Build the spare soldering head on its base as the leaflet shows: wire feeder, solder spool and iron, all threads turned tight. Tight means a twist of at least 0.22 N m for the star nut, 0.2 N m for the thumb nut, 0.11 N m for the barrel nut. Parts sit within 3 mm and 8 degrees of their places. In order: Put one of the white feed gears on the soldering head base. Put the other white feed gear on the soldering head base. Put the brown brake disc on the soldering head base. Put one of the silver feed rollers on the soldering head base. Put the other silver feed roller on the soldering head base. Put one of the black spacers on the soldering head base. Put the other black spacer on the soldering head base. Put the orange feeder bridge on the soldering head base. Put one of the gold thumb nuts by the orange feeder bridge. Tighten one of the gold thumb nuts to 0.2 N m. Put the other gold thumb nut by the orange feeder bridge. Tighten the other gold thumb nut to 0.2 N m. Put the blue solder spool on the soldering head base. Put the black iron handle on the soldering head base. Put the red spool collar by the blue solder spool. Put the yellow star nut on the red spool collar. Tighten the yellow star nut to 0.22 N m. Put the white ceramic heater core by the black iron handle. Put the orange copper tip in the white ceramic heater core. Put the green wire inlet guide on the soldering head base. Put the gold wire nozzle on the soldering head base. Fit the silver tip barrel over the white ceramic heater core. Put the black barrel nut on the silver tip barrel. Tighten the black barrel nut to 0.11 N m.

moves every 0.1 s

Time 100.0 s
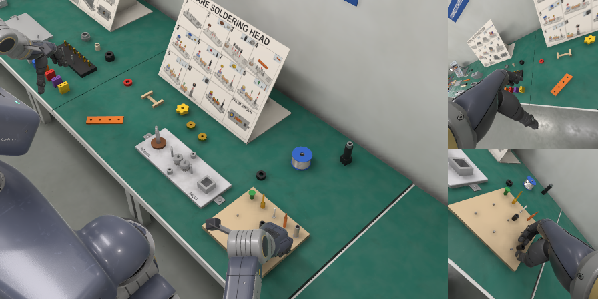C548 R524765405500600500553500585021t515529624i523565625m506565625r490540566l478539560e507719304 L382726519500600500470500405096t515512623i521394624m504394625r487393622l472396602e316714459

Rt500503500m500496500
Rt500504500i500496500m500495500
Rt500504500i500495500m500495500
Rt500503500i500495500m500495500
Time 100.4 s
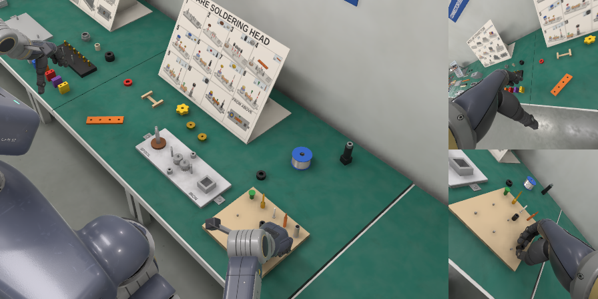C548 R524765405500600500553500585011t516533624i524559625m506559625r490540566l478539560e507719304 L382726519500600500470500405096t515512623i521394624m504394625r487393622l472396602e316714459

Rt500504500i500495500m500495500
Rt499499500i500495500m501500500
Ri500494500m500501500
Rt500504499i499498499m500497499
